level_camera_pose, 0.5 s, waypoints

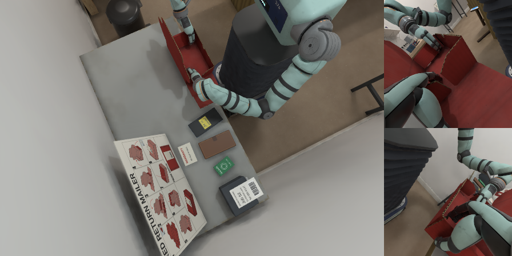R -15 944 613, -3 100 5, 44 6 -89, 34, tips 13 21 104, 18 67 105, 4 67 106. L 23 974 387, -2 100 1, 43 1 -90, 81, tips 8 29 91, 17 -106 92, 2 -109 91. Base. Camera 1772, 0 98 18, 100 0 0
R496736403497600505544506411034t500500500i500500500m500500500 L506743347498600501543501410081t500500500i500500500m500500500 B500500500

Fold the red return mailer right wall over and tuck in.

R495737403496599509544510411006t502522492i500485497m500491498 L506747346500600501544501410080t505490507i500506504m502504503
